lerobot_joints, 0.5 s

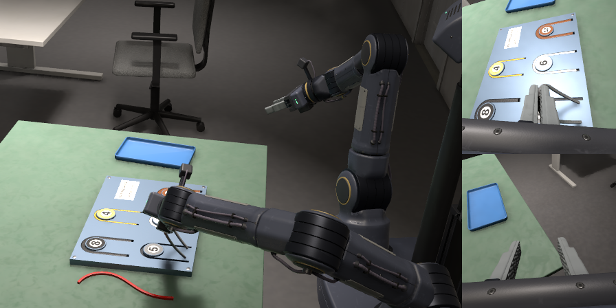R joints 78 -9 -11 114 71 43 75, 207 -629 166, 67 -47 -58, -58 -82 0, 50. L joints 0 53 36 74 1 43 88, 556 -126 123, 6 -79 -61, -92 19 -33, 3. Torso joints 386. Camera 659 1161 989, -16 -86 -48, -99 14 8
{"right_j1.pos": 78.4, "right_j2.pos": -9.3, "right_j3.pos": -10.7, "right_j4.pos": 113.5, "right_j5.pos": 71.0, "right_j6.pos": 43.1, "right_j7.pos": 75.0, "right_grip.pos": 46, "left_j1.pos": -0.4, "left_j2.pos": 53.1, "left_j3.pos": 36.4, "left_j4.pos": 74.4, "left_j5.pos": 1.0, "left_j6.pos": 42.8, "left_j7.pos": 88.3, "left_grip.pos": 2, "t1.pos": 386.0}

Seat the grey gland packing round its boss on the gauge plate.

{"right_j1.pos": 78.4, "right_j2.pos": -9.3, "right_j3.pos": -10.8, "right_j4.pos": 113.5, "right_j5.pos": 71.0, "right_j6.pos": 43.1, "right_j7.pos": 75.0, "right_grip.pos": 46, "left_j1.pos": -4.5, "left_j2.pos": 67.1, "left_j3.pos": 32.2, "left_j4.pos": 53.6, "left_j5.pos": 0.9, "left_j6.pos": 55.5, "left_j7.pos": 89.2, "left_grip.pos": 0, "t1.pos": 385.9}
